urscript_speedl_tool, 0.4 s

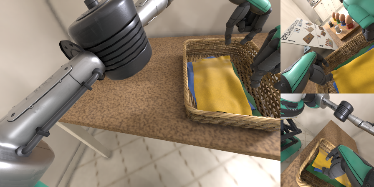R 238 191 170, -3 100 0, -98 -3 22, 14, tips 15 26 124, 15 67 125, 6 44 75, -10 40 66, -21 39 59. L 279 192 362, -3 100 1, -98 -3 21, 13, tips 15 -27 124, 15 -67 125, 6 -43 75, -10 -41 66, -22 -39 60. Base. Head 22 28. Camera 1095, -10 74 67, 99 14 0

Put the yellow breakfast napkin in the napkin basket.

speedl(in_tool([0.004, 0.004, -0.021, 0.02, 0.00, 0.00]), a=5) # right
rq_move(160) # right
set_thumb([0.000, -0.042, 0.000]) # right
set_index([-0.001, 0.040, 0.001]) # right
set_middle([0.000, 0.000, 0.000]) # right
set_ring([0.000, 0.000, 0.000]) # right
set_little([0.000, 0.000, 0.000]) # right
speedl(in_tool([0.015, 0.069, -0.037, 0.02, -0.01, 0.00]), a=5) # left
rq_move(160) # left
set_thumb([0.000, 0.041, 0.000]) # left
set_index([0.001, -0.044, 0.000]) # left
set_middle([0.000, 0.000, 0.000]) # left
set_ring([0.000, 0.000, 0.000]) # left
set_little([0.000, 0.000, 0.000]) # left
set_base([0.000, 0.000, 0.000])
set_head([0.00, 0.00])
